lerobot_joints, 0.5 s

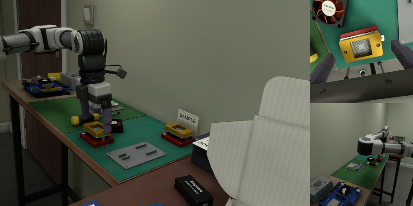R joints -9 94 81 134 87 94 81, 440 -302 60, 8 -5 -100, -44 -90 1, 110. Torso joints 593. Camera -173 -714 359, 89 34 -30, 39 -92 9
{"j1.pos": -9.3, "j2.pos": 93.8, "j3.pos": 81.1, "j4.pos": 133.9, "j5.pos": 86.7, "j6.pos": 93.9, "j7.pos": 80.9, "grip.pos": 100, "t1.pos": 593.1}

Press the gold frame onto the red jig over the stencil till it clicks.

{"j1.pos": -9.8, "j2.pos": 102.9, "j3.pos": 70.3, "j4.pos": 129.0, "j5.pos": 73.1, "j6.pos": 96.4, "j7.pos": 83.6, "grip.pos": 100, "t1.pos": 593.0}
